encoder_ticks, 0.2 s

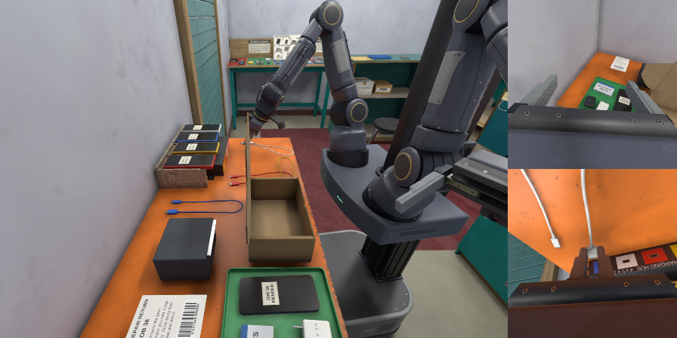R joints -8 18 -7 123 -67 30 79, 456 -256 45, 42 -18 -89, 40 92 0, 15. L joints 78 -29 2 127 81 54 66, 302 473 278, 91 25 -33, 25 -97 -6, 110. Torso joints 433. Base. Camera 549 621 487, -11 -83 -55, -99 14 -1
1952,2254,1972,3443,1283,2389,2949,15,2931,1716,2070,3496,2966,2665,2801,110,433,0,0,2048

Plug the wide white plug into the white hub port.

1956,2279,2022,3407,1332,2372,2813,0,2931,1715,2070,3496,2966,2665,2801,110,433,0,0,2048
